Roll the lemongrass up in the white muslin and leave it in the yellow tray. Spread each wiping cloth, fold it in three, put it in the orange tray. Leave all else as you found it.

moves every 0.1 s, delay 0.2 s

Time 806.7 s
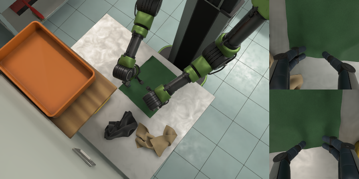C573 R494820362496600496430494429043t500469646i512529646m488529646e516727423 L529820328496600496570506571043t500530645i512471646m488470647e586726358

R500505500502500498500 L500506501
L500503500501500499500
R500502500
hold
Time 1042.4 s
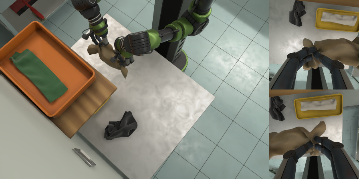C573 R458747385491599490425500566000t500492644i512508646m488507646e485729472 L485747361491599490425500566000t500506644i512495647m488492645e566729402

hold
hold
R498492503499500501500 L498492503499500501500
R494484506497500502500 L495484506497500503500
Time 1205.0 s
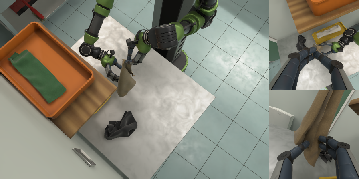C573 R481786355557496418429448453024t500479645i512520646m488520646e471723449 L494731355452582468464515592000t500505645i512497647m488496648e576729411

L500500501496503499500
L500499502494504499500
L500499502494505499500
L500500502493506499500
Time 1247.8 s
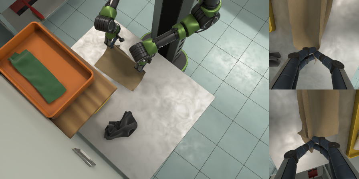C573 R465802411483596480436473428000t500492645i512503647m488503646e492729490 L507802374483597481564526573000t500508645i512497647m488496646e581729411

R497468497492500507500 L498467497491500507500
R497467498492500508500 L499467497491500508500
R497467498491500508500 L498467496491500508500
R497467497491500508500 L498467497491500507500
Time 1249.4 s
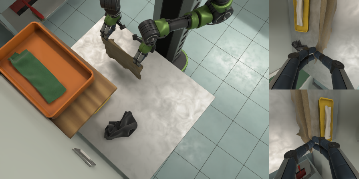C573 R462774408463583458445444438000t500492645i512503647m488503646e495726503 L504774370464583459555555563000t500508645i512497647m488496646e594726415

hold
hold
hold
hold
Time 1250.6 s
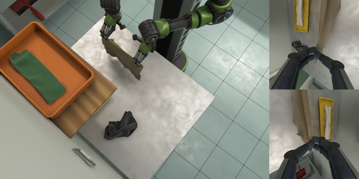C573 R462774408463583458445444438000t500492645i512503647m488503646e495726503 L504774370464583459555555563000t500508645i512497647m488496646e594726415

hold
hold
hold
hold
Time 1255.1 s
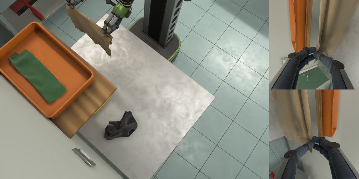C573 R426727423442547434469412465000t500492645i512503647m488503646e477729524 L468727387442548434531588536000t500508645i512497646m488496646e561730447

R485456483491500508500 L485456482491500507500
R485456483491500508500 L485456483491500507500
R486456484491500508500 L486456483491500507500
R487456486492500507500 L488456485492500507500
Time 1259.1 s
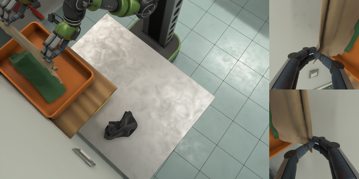C573 R383685375438536430476407473000t500493645i512503647m488503646e445707465 L425685338439535430523594527000t500508645i512497646m488497646e507707410

hold
hold
hold
hold
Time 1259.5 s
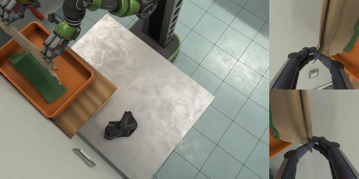C573 R383685375438536430476407473000t500493645i512503647m488503646e445707465 L425685338439535430523593527000t500508645i512497646m488497646e507707410

hold
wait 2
R501502501 L502503501501501499500
R502506501501501499500 L502506500501501498500
R503511501502502498500 L501511499502502497500
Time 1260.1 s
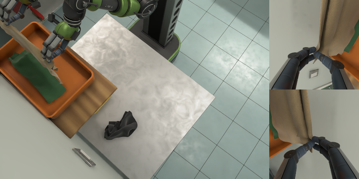C573 R383685375438536430476407473000t500493645i512503647m488503646e445707465 L425685338438536430523593527000t500508645i512497646m488497646e507707410

R503515501503502497500 L500515498503502497500
R502518501504502496500 L499517497504502497500
R501519500505502496500 L498518495505502496500
R497519497506501495500 L496518493506501495500
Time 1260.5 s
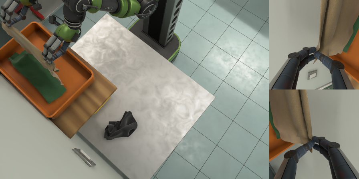C573 R383689375438539432473408472000t500493645i512503647m488503646e445708466 L424689338438540432527592529000t500508645i512497646m488497646e508707409

R493518493507500494500 L493518491507501493500
R489518489508500492500 L491519489508500493500
R487518486509500492500 L488519486508500492500
R486518484509500492500 L486518484508500492500
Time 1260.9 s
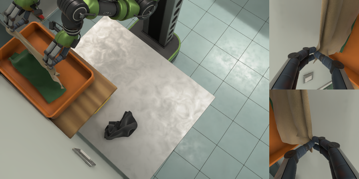C573 R382697373440548436467412465000t500493645i512503647m488503646e443705463 L422696335440548436533587535000t500508645i512497646m488497646e506703406

R485517483508500492500 L485517482508500492500
R485516483508500493500 L486516482508500493500
R485515484508500493500 L486515483508500493500
R487513485507500494500 L488513485507500494500
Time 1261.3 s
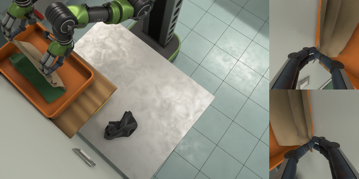C573 R377704367445560442459420457000t500493645i512503647m488503646e438697457 L417703329445560442541580543000t500508645i512497646m488497646e500695401

R488511487505500494500 L489511487506500495500
R489510488505500495500 L490511488505500495500
R489510489505500495500 L490510488504500495500
R489510489505500495500 L490510488505500495500
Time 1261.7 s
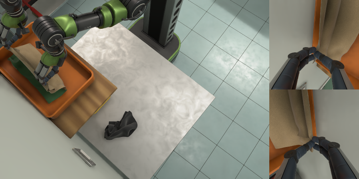C573 R372709362450568447453427451000t500493645i512503647m488503646e434688452 L412709323450568447547573550000t500508645i512497646m488497646e495685396

R489509489505500495500 L490509488505500495500
R491507491504500496500 L492507490505500496500
R494504493503500497500 L496505494503500497500
R498502497 L499502498
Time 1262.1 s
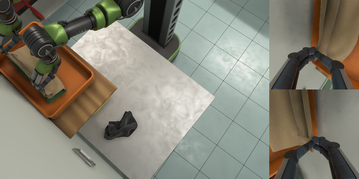C573 R368713357454574451449433446000t500493645i512503647m488503646e430677447 L408713319455574451551567554000t500508645i512497647m488496646e491672391

hold
hold
hold
hold
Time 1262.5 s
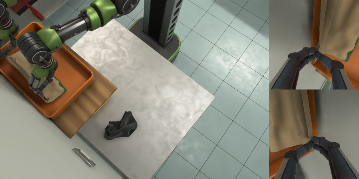C573 R366714356456576453447435445000t500493645i512503647m488503646e428673445 L407714317456576453552565556000t500508645i512497647m488496646e489668390

R501499502 L502499501
R500499501
R500498501 L501498500
R499497499 L503497502
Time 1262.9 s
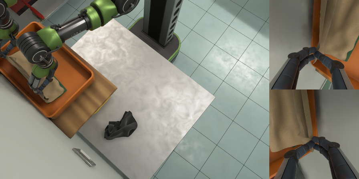C573 R366714356456576453447435445000t500493645i512503647m488503646e428673445 L407714317456576453552565555000t500508645i512497647m488496646e489668390

R498496499 L505497505
R499495499 L508499508
R500494501 L509500510
R503494504 L510503510
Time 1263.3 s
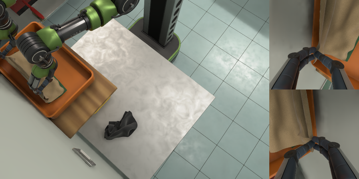C573 R366714355456576453447435445000t500493645i512503647m488503646e428671445 L407714318456576453552565555000t500508645i512497647m488496646e490670390

R506495508 L509506510
R509500511 L509509509
R510505512 L509511509
R510510512 L509512509
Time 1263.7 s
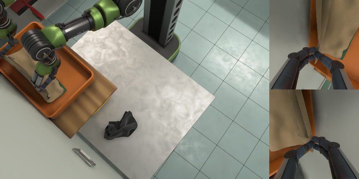C573 R366712356456576453447435445000t500493645i512503647m488503646e428673446 L410715321456576453552565555000t500508645i512497647m488496646e492677392

R510512512 L509513510
R510514512 L509513509
R510515512 L508512509
R510516512 L508512509
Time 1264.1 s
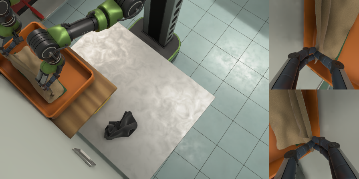C573 R370715359456576453447435445000t500493645i512503647m488503646e431681449 L412720324456576453552565555000t500508645i512497647m488496646e495683395

R509516512 L508512509
R509516512 L508512509
R509515511 L507512508
R509514511 L507511508
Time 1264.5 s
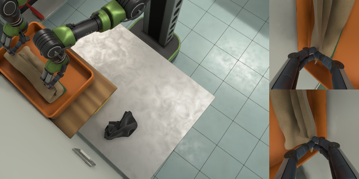C573 R373721363456576453447435445000t500493645i512503647m488503646e434688452 L415724326456576453552565555000t500508645i512497647m488496646e497689397

R508514510 L507511508499500501500
R508514511499500501500 L508510508
R508512510 L508508508
R508510510 L507506508
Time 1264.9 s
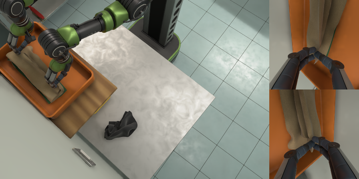C573 R375727366456576453447435445000t500493645i512503647m488503646e436694455 L417728329456576452552565555000t500508645i512497647m488496646e500693399

R508508510 L507505507
R508507509 L507505507
R508507509 L507504507
R507504508 L506503507
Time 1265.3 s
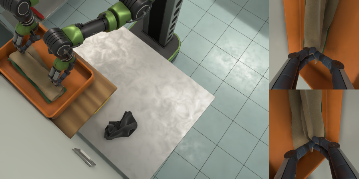C573 R378730369455575452448434446000t500493645i512503647m488503646e438699459 L419731331455575452552566555000t500508645i512497647m488496646e502697401

R506503507 L505502506
R504501505 L504500504
hold
hold
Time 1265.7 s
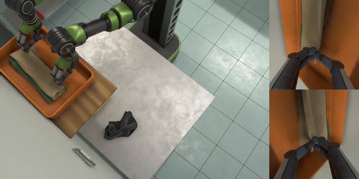C573 R380732371455575452448434446000t500493645i512503647m488503646e440701461 L421732333455575452552566555000t500508645i512497647m488496646e503699403

hold
R501498502 L502498501i500519490m500519490
R502497503t500515492i500488493m500490494 L502497502t500484491i500510494m500511494
R502497504t500498498i500506498m500506499 L503497503t500501497i500494498m500494498
R502497504t500485501i500516500m500517500 L503497503t500514500i500488499m500483500
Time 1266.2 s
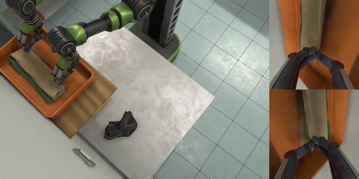C573 R380732372455575452448434446000t500493645i512503647m488503646e440701461 L421732333455576452552566555000t500508645i512497647m488496646e503699403

R502497503t500483502i500519500m500518501 L503497503t500516501i500481501m500482501
R503497502t500486502m500515501 L502496503
R503497502t500494500i500507500m500506500 L502496503t500506501i500491501m500494501
R503497503t500499500 L502496503t500501500
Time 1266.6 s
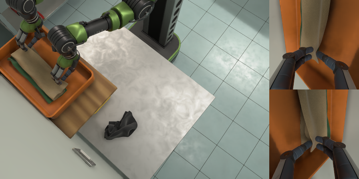C573 R381731373455575452448434446022t500480646i512518647m488519647e440702461 L422731334455575452552566555021t500520645i512483646m488481646e504700403

R502496503 L502497503
R502496503 L502497503
R502496503 L502497503
R502496503 L502496503
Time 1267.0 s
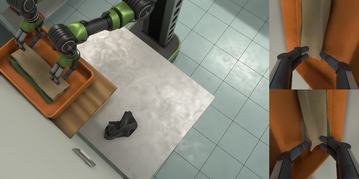C573 R381731373455575452448434446028t500477646i512522647m488522646e440702462 L422730334455576452552566555028t500523645i512478647m488478647e504700404

R503494502499500501500 L503493503499500501500
R503491502498500502500 L503490502497500502500
R503489502497500503500 L503489502497500503500
R502487503497499503500 L502488502497500503500
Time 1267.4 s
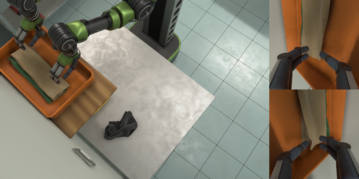C573 R382729374455575452448434446028t500477646i512522647m488522646e441703462 L422729335455575451551566555028t500523645i512478647m488478647e504701404

R502485503496499504500 L502485503496500504500
R502482503495498505500 L502482503495499505500
R502480502494498506500 L502480503494498505500
R502478503494498506500 L502479503494497505500
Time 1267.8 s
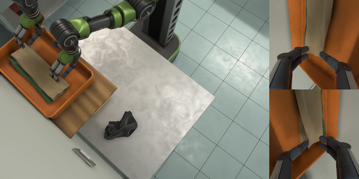C573 R382725374452571448451430448028t500477646i512522647m488522646e442705464 L423724335452571448549571552028t500523645i512478647m488478647e506703406

R503477504493498506500 L504477504493498506500
R505475506491499507500 L505475506491499508500
R508474509490499508500 L508473509490499509500
R510474511490500508500 L509474511490500508500
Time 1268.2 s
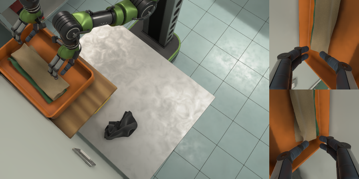C573 R383717375449563442458422453028t500477646i512522647m488522646e444708466 L423717336449563442542577547028t500523645i512477647m488478647e508706408

R509478510492500507500 L509478510492500507500
R507484508495500505500 L507485508495500505500i500501500
L504492504
L502496502
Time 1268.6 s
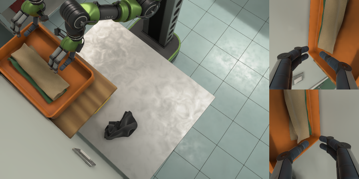C573 R385709378444552435466414462028t500477646i512522647m488522646e447712470 L426708339443552436534586539028t500523645i512477647m488478647e511710412

R500499501 L501498501499500500500
L501499501
hold
hold
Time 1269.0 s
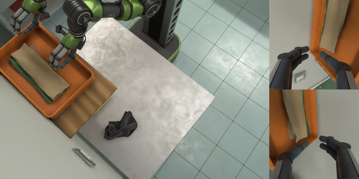C573 R386708378443550435467414462028t500477646i512522647m488522646e448712471 L427707340443550435533587537028t500523645i512478647m488478647e512711412

hold
hold
R502499500
L502499501
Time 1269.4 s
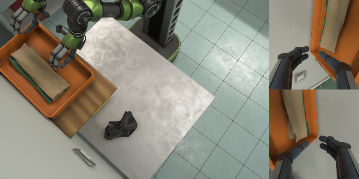C573 R386707378443550435467413462028t500477646i512522647m488522646e448712471 L427707340443550435533587537028t500523645i512478647m488478647e512711413

L502499501
hold
hold
R505499506499500501500t500502500i500498500m500498500 L507499507500500501500t500503500i500497500m500498500
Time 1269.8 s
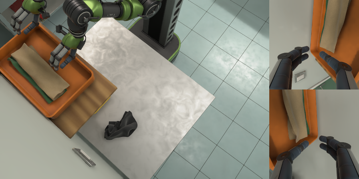C573 R386707378443550435467414462028t500477646i512522647m488522646e448712470 L427707340443550435533587537028t500523645i512478647m488478647e512711413

R510499512498500502500t500504499i500497500 L513499513499499503500
R517499519496500503500t500502500i500498500 L522499523498498505500t500502500
R523499525495500504500t500505498i500497499m500497499 L529499530498498507500
R526499528495500504500t500499500i500500501m500499500 L534499534497498508500
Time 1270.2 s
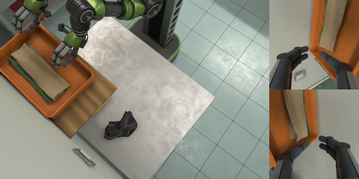C573 R388707381442548434468412464024t500480645i512520646m488520646e450715474 L430707343442548434530588537032t500526645i512476647m488476647e515714415

R527499529495500505500i500501500 L535499534497498509500
R527500528495500505500i500501500m500501501 L535500532499497509500
R527501527495500504500 L534502529502496509500
R527503527495501499500 L533506525508493508500
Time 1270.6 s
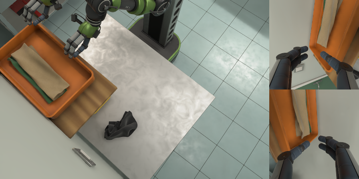C573 R398707390440540431473409470024t500479645i512520647m488520646e457722484 L442707354439540431520591535033t500526645i512475647m488476647e528722425

R528506527495502494500 L531512522513492508500
R528513526496502489500 L530520520517491507500
R528520524496502486500 L530527518518490506500
R527526521497502486500 L529532515519490506500
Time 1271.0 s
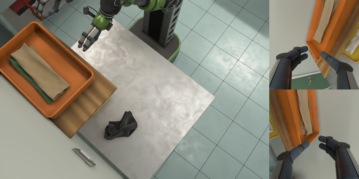C573 R407709399440539430469408475024t500479645i512520646m488520647e463726494 L453711362442543431508587548033t500526645i512475647m488476647e538726431

R527529519497502486500 L528536513519490506500
R526530518497502487500 L526537509519490506500
R526530518497502487500 L523537507519490506500
R526530519497502486500 L519535503518490505500
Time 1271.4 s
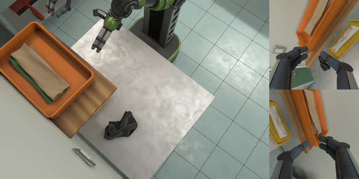C573 R416719406446546430453414480024t500479645i512520646m488520647e468729505 L463723367446555436495574567033t500526645i512475647m488476647e548729437

R527529519497501486500 L515532500518489504500
R526527520496502485500 L513530498518488501500
R526525520496502485500 L512528497518487500500
R526522521495502484500 L511527497517486499500
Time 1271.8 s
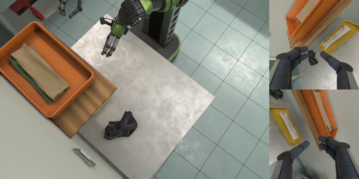C573 R426729412452552429439422485024t500479645i512520646m488520647e474730517 L469735367452566442482558580033t500526645i512475647m488476647e552729440

R527521521495502485500 L511527496517486498500
R527521521495503485500 L510527496517486498500
R527521521495503484500 L511527495517486498500
R527521521495503484500 L510527495517486498500
